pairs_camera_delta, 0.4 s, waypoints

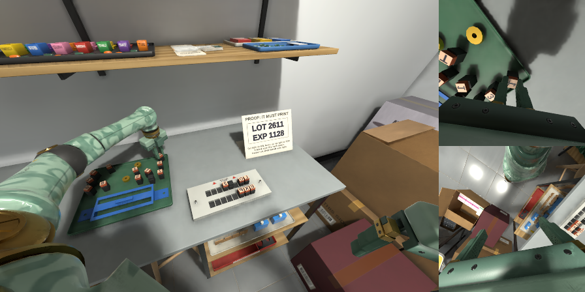R 287 187 224, 0 77 64, -90 -28 33, 110. L -294 43 721, 0 77 64, 53 -55 65, 17. Base. Head 26 40. Camera 1344, 0 -76 -64

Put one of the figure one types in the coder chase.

R: position x=+0 y=+0 z=+0 | L: position x=-1 y=-24 z=-21 grip=-17 | base forward=+0 left=+0 turn_left=+0.0 | head pan=-0.1 tilt=+0.0
